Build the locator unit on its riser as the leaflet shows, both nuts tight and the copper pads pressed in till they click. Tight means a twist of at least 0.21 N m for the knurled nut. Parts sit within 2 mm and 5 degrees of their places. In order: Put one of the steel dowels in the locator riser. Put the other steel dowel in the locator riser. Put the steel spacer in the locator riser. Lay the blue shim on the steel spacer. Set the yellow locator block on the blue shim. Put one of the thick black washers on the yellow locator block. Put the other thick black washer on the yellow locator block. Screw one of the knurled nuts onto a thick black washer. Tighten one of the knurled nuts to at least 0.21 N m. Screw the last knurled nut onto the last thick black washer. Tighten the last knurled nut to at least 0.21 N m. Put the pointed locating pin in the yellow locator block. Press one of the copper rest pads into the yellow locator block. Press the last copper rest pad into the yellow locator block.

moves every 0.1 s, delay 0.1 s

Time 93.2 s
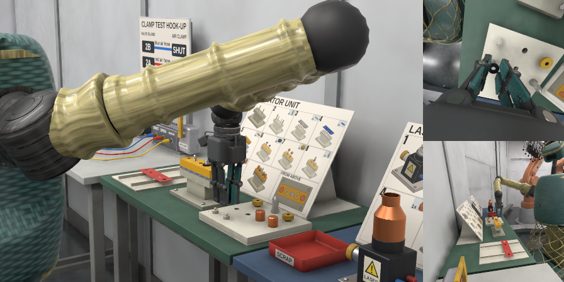C513 R512611604500600500586500551019e548511498

R486473542
R485478545
R484483546e494489546
R484486548e493492547
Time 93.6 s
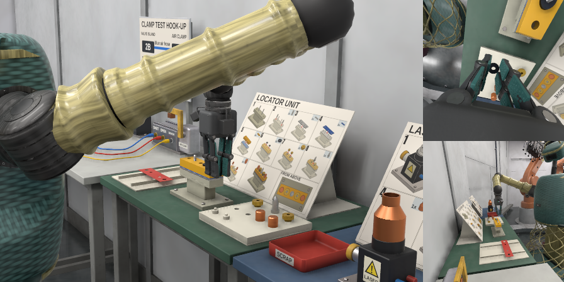C513 R506600622500600499586500551019e545504518

R484489549e491493549
R483492549e489494548
R484494549e488497548
R484497548
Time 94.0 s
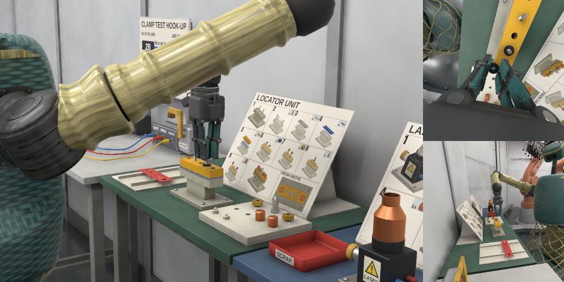C513 R499595644500600499586501551019e541501541

R486501542
R489505534
R494506521
R497507510
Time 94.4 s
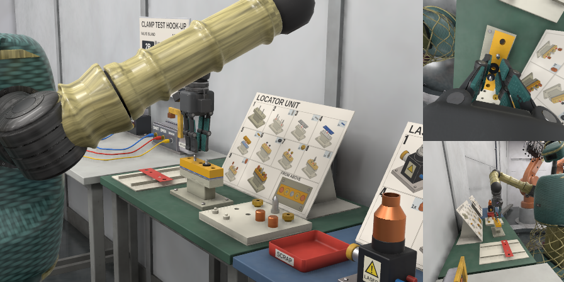C513 R494596661500600499586501551019e536502556

R499505503
R500501501
hold
hold
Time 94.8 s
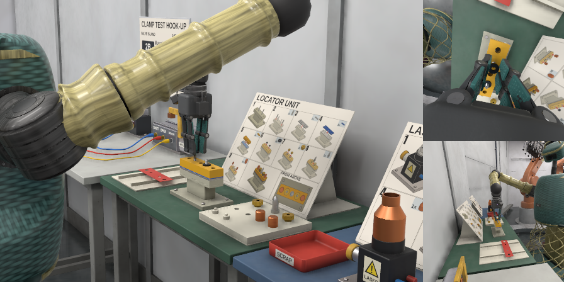C513 R493598663500600500586500551019e536503557

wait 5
R500503500
R500505500
R500505500
R499505500
